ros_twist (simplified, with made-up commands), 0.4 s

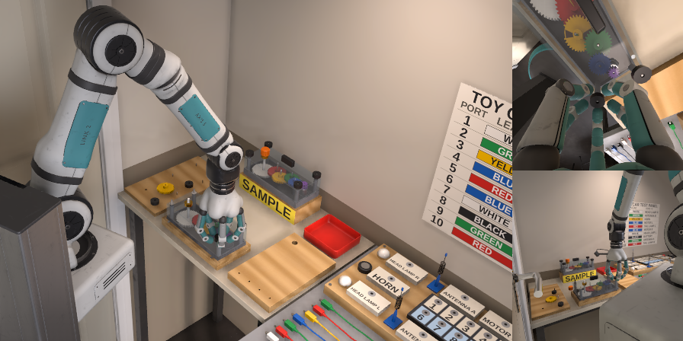R 401 -184 894, 0 0 -100, -33 -94 0, 33, tips 0 -24 147, 23 -7 147, 14 20 147, -14 20 147, -23 -7 146. Base. Camera -640 -737 1928, 75 34 -58, 45 -89 7

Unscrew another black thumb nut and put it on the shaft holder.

twist: {linear: {x: -0.001, y: 0.002, z: -0.001}, angular: {x: 0.00, y: 0.01, z: -1.98}}
gripper: {position: 0.032}
thumb: {thumb_x: 0.000, thumb_y: 0.000, thumb_z: 0.000}
index: {index_x: 0.000, index_y: 0.000, index_z: 0.000}
middle: {middle_x: 0.000, middle_y: 0.000, middle_z: 0.000}
ring: {ring_x: 0.000, ring_y: 0.000, ring_z: 0.000}
little: {little_x: 0.000, little_y: 0.000, little_z: 0.000}
cmd_vel: {linear: {x: 0.000, y: 0.000}, angular: {z: 0.000}}
